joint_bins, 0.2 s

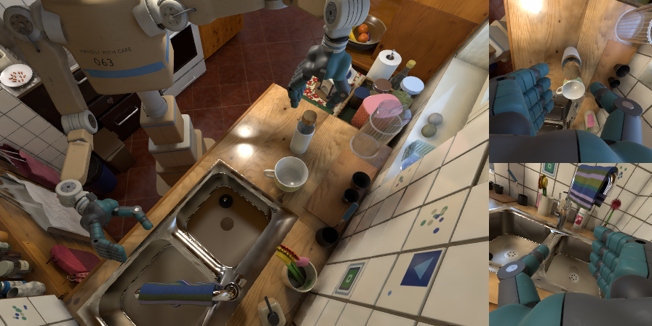R joints 31 0 73 69 -46 5, 726 40 128, 62 77 -12, 76 -56 34, 86, tips 0 -58 180, 43 54 183, 14 54 183, -14 54 183, -43 54 183. L joints 17 100 75 98 -105 -130, 392 673 316, 6 -2 -100, 51 86 1, 79, tips 0 54 180, 43 -51 183, 14 -51 183, -14 -51 183, -43 -51 183. Torso joints 710. Camera 883 397 909, -43 4 -90, 12 99 -2

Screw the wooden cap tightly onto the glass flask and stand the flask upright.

128 128 128 128 128 128 140 128 128 128 128 128 128 128 128 128 128 128 128 128 128 128 134 132 126 130 123 128 131 128 128 128 128 128 128 128 128 128 128 128 128 128 128 128 128
